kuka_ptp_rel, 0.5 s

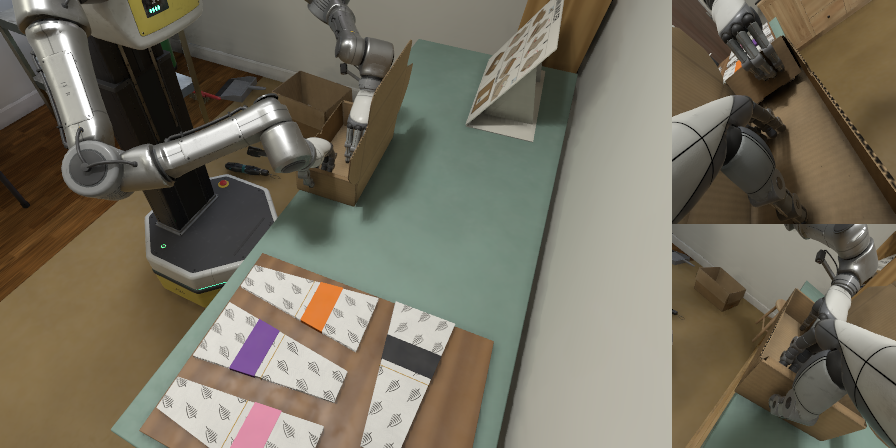R joints 35 39 -35 101 85 -73 -48, 581 -128 850, 0 13 -99, -4 99 13, 32, tips 15 29 133, 25 75 135, 6 79 134, -11 75 131. L joints 42 35 -51 98 71 -60 -27, 609 62 817, 2 -2 -100, -16 99 -2, 98, tips 9 6 134, 25 -109 135, 7 -109 135, -11 -109 132. Torso joints 752. Base. Camera 947 -753 1525, -28 58 -76, 90 44 0

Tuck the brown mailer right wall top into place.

R: PTP_REL {A1 2.83, A2 0.08, A3 -4.39, A4 1.46, A5 -6.30, A6 -2.90, A7 5.86}
R: GRIP(12.1)
R: SET_thumb({thumb_x 0.0, thumb_y 8.5, thumb_z -1.6})
R: SET_index({index_x -0.2, index_y -7.2, index_z -1.2})
R: SET_middle({middle_x 0.0, middle_y -4.8, middle_z 0.0})
R: SET_ring({ring_x 0.0, ring_y -3.8, ring_z 0.0})
L: GRIP(99.2)
L: SET_thumb({thumb_x -0.9, thumb_y 0.8, thumb_z -1.0})
